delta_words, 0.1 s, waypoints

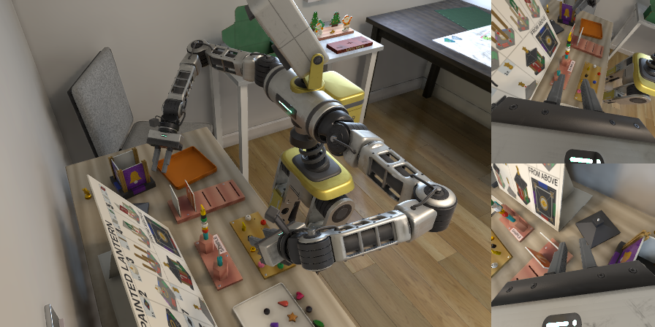R -297 857 1013, -20 64 -74, -97 -3 23, 24. L 25 741 620, -48 58 66, 81 0 59, 32. Base. Camera 1003, -1 64 77, 100 1 0

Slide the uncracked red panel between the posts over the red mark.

R right 15 down 1 near 5 ccw 5 L right 0 cw 1 B500500500
